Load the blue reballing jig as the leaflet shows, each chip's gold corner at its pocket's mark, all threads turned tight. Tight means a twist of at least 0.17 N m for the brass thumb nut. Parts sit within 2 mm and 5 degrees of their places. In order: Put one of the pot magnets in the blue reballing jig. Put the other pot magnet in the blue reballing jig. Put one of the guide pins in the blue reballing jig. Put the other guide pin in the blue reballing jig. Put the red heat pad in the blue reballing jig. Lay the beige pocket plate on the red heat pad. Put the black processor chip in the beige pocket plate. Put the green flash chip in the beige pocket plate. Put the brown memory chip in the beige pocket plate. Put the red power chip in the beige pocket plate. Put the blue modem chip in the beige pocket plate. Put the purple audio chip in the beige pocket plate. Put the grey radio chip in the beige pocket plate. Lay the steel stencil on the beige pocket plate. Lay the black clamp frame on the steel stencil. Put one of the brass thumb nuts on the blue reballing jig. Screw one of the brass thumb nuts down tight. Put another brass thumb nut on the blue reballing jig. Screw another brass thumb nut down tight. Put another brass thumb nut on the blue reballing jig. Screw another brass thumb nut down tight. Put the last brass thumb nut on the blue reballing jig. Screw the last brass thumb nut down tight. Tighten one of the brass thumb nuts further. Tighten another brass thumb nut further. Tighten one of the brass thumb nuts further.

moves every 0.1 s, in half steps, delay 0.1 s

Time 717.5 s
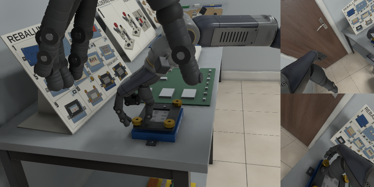C525 R485588402500600500402500520031t515524625i524570626m506569626r490540566l479539559e587550413 L491525312500600500596500472096t515512623i521394624m504394625r487393622l472396602e525495372

Ri500493500m500494500
R501500499500502500500t500506500i500493500m500494500
R501500499500504500500t500501500i500493500m500494500
R503500500500508500500t501509498i499495498m500496498
R503502500500522500500t503526491i497488495m499489494r500500498l500501498
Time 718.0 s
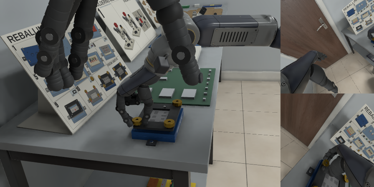C525 R485588402500600500402500522018t514528625i525560627m506562627r490540566l479539559e586550413 L491525312500600500596500472096t515512623i521394624m504394625r487393622l472396602e525495372

R503502500500538500500t506540481i496482491m499482490r500500497l501500497
R501500501501556501500t508543477i496478490m499480489
R501500501501570501500t509543478i496477490m499478489r500500497l501500497
R501498501501576501500t511542478i494479491m497477488r500500497
R500498503500572500500t514538481i494482492l500500498
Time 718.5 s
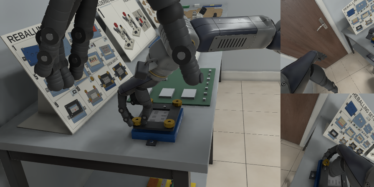C525 R485588401500600500423500564014t506532623i522559625m507563626r490540562l479539556e578549411 L491525312500600500596500472096t515512623i521394624m504394625r487393622l472396602e525495372

R507500507501546499500t520540480i499480491m499475486r500500497l500500498e468490478
R509498505t523542478i496486493m498472484l500500498
R510500510500506497500i497491496m499469482r500501497l500501498
Rt503536480i498486494m499472486l500501498
R513500501t496523487i496481492r500501498
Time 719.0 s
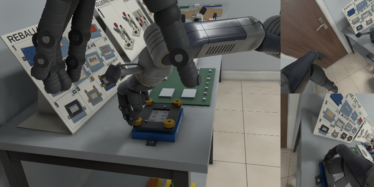C525 R484588402498600501443498582000t526551617i523556624m506558624r490540558l479540553e574548408 L491525312500600500596499472096t515512623i521394624m504394625r487393622l472396602e525495372

R508500494t495522487i496479491r500501498l500501499
R504500490t496523485i497477489m499480489
Ri497476489m499479489r499501499l500501499
Rt496524485r499502499
R507500490
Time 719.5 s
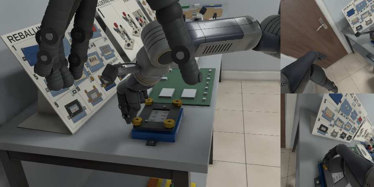C525 R483588402499600501444499583000t525551618i522557625m506556625r490541556l478541551e573547408 L491525313500600500596500472096t515512623i521394624m504394625r487393622l472396602e525495372

Rm498479488
Rt498523486i496476489m498480488
R505496486t496512494i498483493m499487493r500499502l500499501
R502490486t492490503i500500498m500502498r500498506l501499503
R501486484t490475505i501512500m500512500l501498507
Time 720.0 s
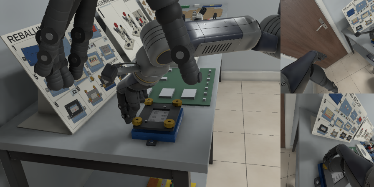C525 R483587402500600501444499583000t525550619i524558626m507557625r490542558l478541552e572547408 L491525313500600500596500472096t515512623i521394624m504394625r487393622l472396602e525495372

R502482486t490474505i501512500m500513500r500499508l501499505
R505486494t493476504i500510500m499511500
R503488500499492499500m499505500r500499503l500500502
R506494505499456499500t499497500m500501500r500500502
R510500507499420499500t500501500m500499500r500500501l500500502
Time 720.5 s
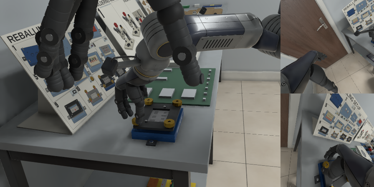C525 R484584400501600500433500574033t515522624i524569625m506571625r490540566l478539558e574548409 L491525312500600500596500472096t515512623i521394624m504394625r487393622l472396602e525495372

R513502507500404500500
R510502504500406503500
R506508503500438503500
R501514501
R500514500
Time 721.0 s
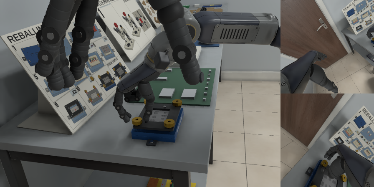C525 R485586402500600501402500520031t515524624i524569625m506570625r490540566l478539559e587550413 L491525312500600500596500472096t515512623i521394624m504394625r487393622l472396602e525495372

R500512500
R503506500499500501500
hold
R503500500
hold
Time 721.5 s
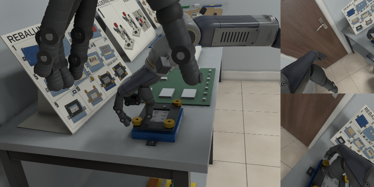C525 R485588402500600500402500520030t515524624i524569625m506570625r490540566l478539559e587550413 L491525312500600500596500472096t515512623i521394624m504394625r487393622l472396602e525495372

hold
Rt500504500i500496500m500496500
hold
R500500500500502500500i500496500m500496500
Rt500504500i500496500m500496500
R500500500500504500500t500504500i500496500m500496500
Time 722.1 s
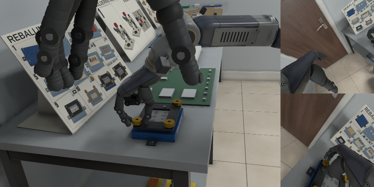C525 R485588402500600500402500520024t515527624i524565625m506566625r490540566l478539559e587550413 L491525312500600500596500472096t515512623i521394624m504394625r487393622l472396602e525495372

R503500500500508500500t500499500i500496500m500496500
R503500500500516500500t500499500i500495500m500496500
R500500500501524501500i500495500m501500500
R501500499501536501500t502517496i499493498m500493497r500500499
R503500500500546500500t504533487i497487494m499486493r500500497l501500498
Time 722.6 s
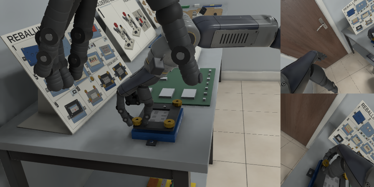C525 R485588402500600500406500535020t513526625i524560626m507562625r490540566l478539559e585550412 L491525312500600500596500472096t515512623i521394624m504394625r487393622l472396602e525495372

R503500500500550500500t506538483i496484492m499483491
R501498501500548500500t507537483i496482492m499482491r500500497l501500497
R500498503500530500500t510539480i496480491m499480489r500500497
Rl501500498
R501498501500502500500t512540480r500500497l500500498
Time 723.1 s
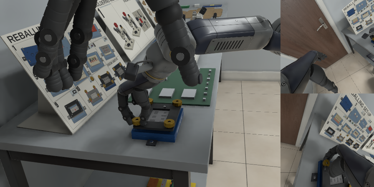C525 R485588402500600500425500566015t510531624i522560625m510561624r490540562l479540556e579549411 L491525312500600500596500472096t515512623i521394624m504394625r487393622l472396602e525495372

R501498499t511538482i498481492m495482491l500500498
Rt510531487i499485494m495485493r500501497l500500498
Rt511529488i499486494m496486493r500501497l500501498
Rm497487494l500501498
R500498500500510500500t511533486i497484494m499486494r500501498
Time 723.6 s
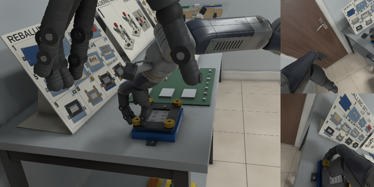C525 R485588402500600500425500566015t511530624i524560625m506560624r490541558l479540553e579549411 L491525312500600500596500472096t515512623i521394624m504394625r487393622l472396602e525495372

R500498500500526500500t511536483i497482492m499485492l500501499
R500498500501524501500t511540480i496479491m499483491r500501499l500501499
R500498500501512501500t512540479r500501499
Rm500483491
R503498503i500478490m503485493r499501499
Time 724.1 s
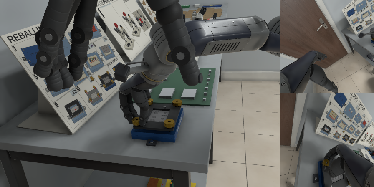C525 R485588402500600500434499576014t511531624i519561625m502558624r490542556l478542551e576548410 L491525312500600500596500472096t515512623i521394624m504394625r487393622l472396602e525495372

hold
R501498501500512500500
R500498500500526500500
R499498499500524500500
R499498499500512500500t510540479m500484491
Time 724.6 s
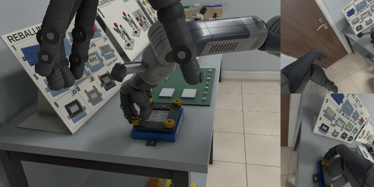C525 R486588402500600500444500583013t512531624i525560625m505559624r489543556l478542551e574548408 L491525312500600500596500472096t515512623i521394624m504394625r487393622l472396602e525495372

hold
hold
Rt510537483i496481492m497484492
Rt504518495i498491497m498493497
Rt499500500i499500500m500501500
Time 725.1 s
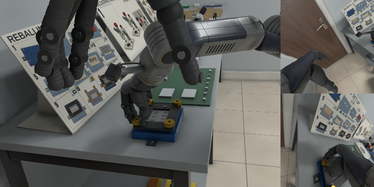C525 R486588402500600500446500584013t512531624i526559625m507560624r489543556l478542551e573547408 L491525312500600500596500472096t515512623i521394624m504394625r487393622l472396602e525495372

Rt500498500i499502500m502502500
Rt501498500i500503500m501503500
Rt501497500i500504500m501503500
Rt503494500i500507500m500507500r500499502l500499501
Rt504495500i499506500m499506500r500498506l501498505
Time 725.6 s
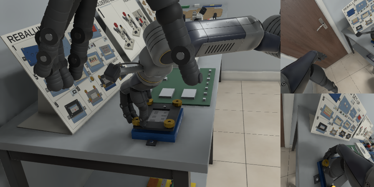C525 R485588402500600500446500584022t511527624i525564625m508564625r489543556l478542551e573547408 L491525312500600500596500472096t515512623i521394624m504394625r487393622l472396602e525495372

Rt503498500r500499505l500499504
Rr500499503l500499503
Rr500500502l501498503
Rm499500500l501499503
Rr500500502l501499503
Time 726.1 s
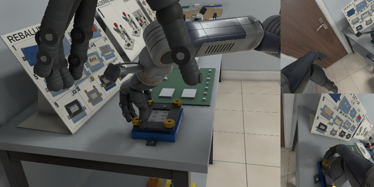C525 R485588402500600500446500584030t514524624i524569625m507569625r490541562l479538557e573547408 L491525312500600500596500472096t515512623i521394624m504394625r487393622l472396602e525495372

Ri499501500r500500502
Rr500500502l500500502
Rr500500502
R503490500
R504476501500498500500
R513470509500480500500r500499501
R526474519500458500500
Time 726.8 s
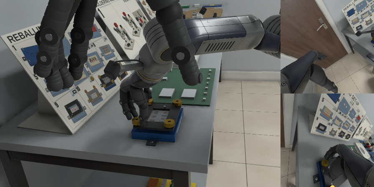C525 R486585402500600500444500583031t514524624i523570625m506569625r490541565l478539560e575548409 L491525312500600500596500472096t515512623i521394624m504394625r487393622l472396602e525495372

R541486530499438499500
R551496537499422499500
R554500539499416501500
R552498538499418501500
R549498535501422501500
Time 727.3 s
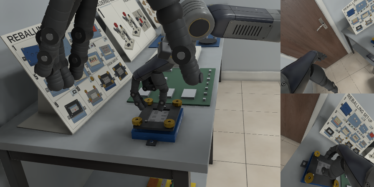C525 R498582411501600499405501531031t514524624i523570625m506569625r490540566l478539560e600550413 L492525312500600500596500472096t515512623i521394624m504394625r487393622l472396602e525495372

R546500535501424501500
R545500534500424500500
R542498528500430500500
R536500523500442500500
R525508515500460500500
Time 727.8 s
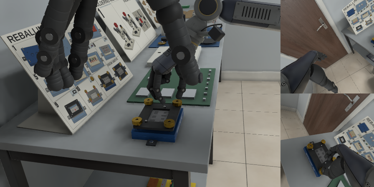C525 R509582419500600500405500470031t514524624i523570625m506569625r490540566l478539560e605550410 L491525312500600500596500472096t515512623i521394624m504394625r487393622l472396602e525495372

R514512508500474500500
R507508504
hold
hold
R503502500500500500500
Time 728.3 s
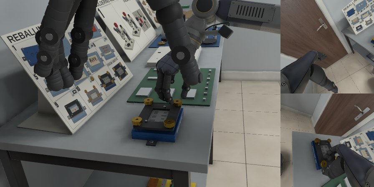C525 R512584422500600500413500451031t514524624i523570625m506569625r490540566l478539560e602550410 L491525312500600500596500472096t515512623i521394624m504394625r487393622l472396602e525495372

R503514500
R503526500
R501520499
hold
hold
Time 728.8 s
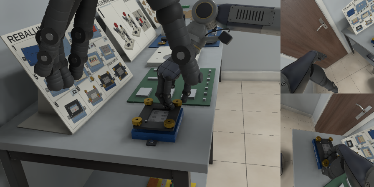C525 R512588422500600500413500451031t514524624i523570625m506569625r490540566l478539560e603550410 L491525312500600500596500472096t515512623i521394624m504394625r487393622l472396602e525495372

hold
Rt501504500i500496500m500496500
hold
R503498500500502500500t500504500
Rt500503500i500496500m500496500
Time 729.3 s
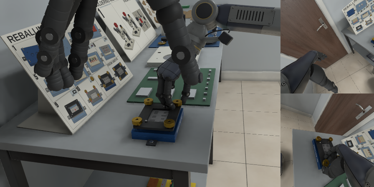C525 R512588422500600500413500451024t515527624i523566625m506566625r490540566l478539560e603550409 L491525312500600500596500472096t515512623i521394624m504394625r487393622l472396602e525495372

R501500499500504500500t500503500
R501500499500508500500t500503500i500496500m500496500
R500498500500522500500t500499500i500496500m500499500
R500498500500538500500i500498500m500501500
R503500500500556500500t502516496i499494498m500494498r500501499l501501499
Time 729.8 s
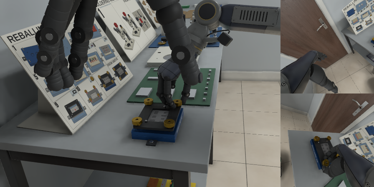C525 R512588422500600500406500467021t515527624i524562625m506563625r490540566l478539560e607549409 L491525312500600500596500472096t515512623i521394624m504394625r487393622l472396602e525495372

R503500500501570501500t504530489i498488495m499488494r500500497l501501497
R501500501501574501500t504528490m499488495
R500498500501570501500t505529488i498486495m499487494r500500497l501500497
R499498501500544500500t505532486i497484494m500486494r500500497l501500498
R499498501t506532486l501500498
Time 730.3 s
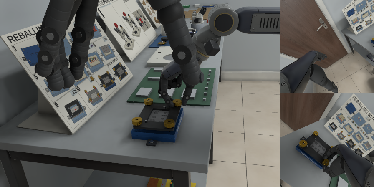C525 R512588422500600500402500522015t514531624i524562625m505561624r490540563l479539556e615548409 L492525312500600500596500472096t515512623i521394624m504394625r487393622l472396602e525495372

Rt507536483i497482493m500485493r500500497l500500498
Rt507540479i497480491m499483491l500500498
Rr500501497l500500498
Rr500501497l500501498
Rl500501498
hold
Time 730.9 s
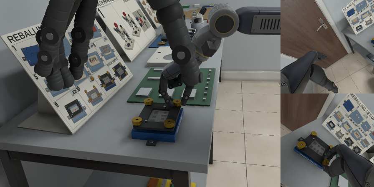C525 R512588422500600500403500525015t514532624i523562625m507560624r490541558l479540553e615548409 L491525312500600500596500472096t515512623i521394624m504394625r487393622l472396602e525495372

Rr500501499l500501499
hold
hold
Rt507539479r500501499
hold
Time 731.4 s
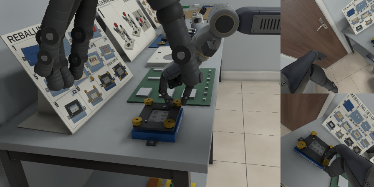C525 R512588422500600500403500525015t514532624i523562625m507560624r490542557l478541551e615548409 L491525312500600500596500472096t515512623i521394624m504394625r487393622l472396602e525495372

hold
R500498500500512500500
R501498499501522501500
R501498499500516503500
R500498500499506501500
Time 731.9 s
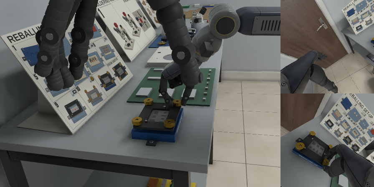C525 R512588422500600501406499534015t514532623i523562625m507561624r490542556l478541551e615547409 L491525312500600500596500472096t515512623i521394624m504394625r487393622l472396602e525495372

hold
hold
R500498500500512500500
R500498500500522500500
R500498500500516500500
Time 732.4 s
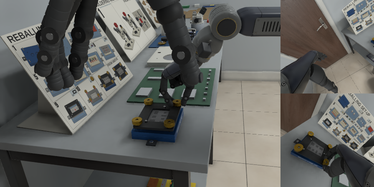C525 R512588422499600500408499540015t514532623i523562625m507560624r490542556l478541551e615548409 L491525312500600500596500472096t515512623i521394624m504394625r487393622l472396602e525495372

hold
hold
R500498500500512500500
R500498500500522500500
R500498500500516500500t508539480r499501500
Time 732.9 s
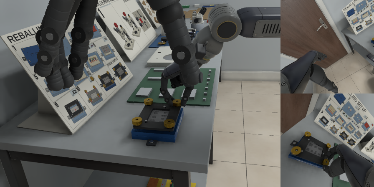C525 R513588422499600500413499550015t514532623i523562625m507560624r490542556l478541551e614548410 L491525312500600500596500472096t515512623i521394624m504394625r487393622l472396602e525495372

hold
hold
R499498499500512500500
R499498499500522500500
R499498499500516500500
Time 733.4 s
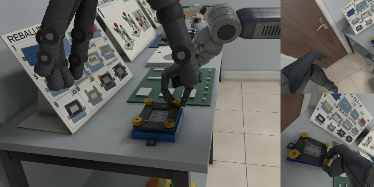C525 R513588422499600500419500558015t515532624i523562625m507560624r489543556l478541551e612548410 L492525312500600500596500472096t515512623i521394624m504394625r487393622l472396602e525495372

hold
hold
hold
R499498499500512500500
R499498499500522500500
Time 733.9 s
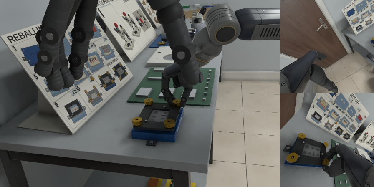C525 R513588422500600500422500563015t515532624i523562625m507560624r489543556l478541551e611548411 L491525312500600500596500472096t515512623i521394624m504394625r487393622l472396602e525495372

R499498499500516500500
hold
hold
R500498500500512500500
R499498499500522500500
